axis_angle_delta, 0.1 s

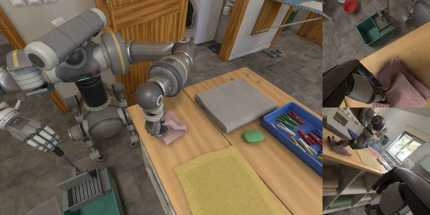R 600 -131 122, 24 25 -94, 66 66 35, 30, tips 13 18 104, 17 61 106, 3 60 105, -11 61 103, -23 63 92. L 665 222 73, -17 69 -71, -18 68 71, 3, tips 13 -26 106, 17 -41 105, 4 -41 105, -11 -38 102, -23 -40 92. Camera 982 64 563, -60 30 -74, 44 90 0

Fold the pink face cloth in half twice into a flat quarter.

right position: 0.0 0.0 0.0; rotation: -0.93 0.35 -0.09 0.2; gripper: 3.0; thumb: 0.0 0.1 0.0; index: 0.0 0.0 0.0; middle: 0.0 0.0 0.0; ring: 0.0 0.0 0.0; little: 0.0 0.0 0.0
left position: 0.1 -0.4 -0.6; rotation: 0.98 0.20 -0.01 2.0; gripper: 0.0; thumb: 0.2 -2.5 -0.8; index: 0.0 0.8 -0.3; middle: 0.0 0.5 -0.2; ring: 0.0 0.0 0.0; little: 0.0 0.0 0.0
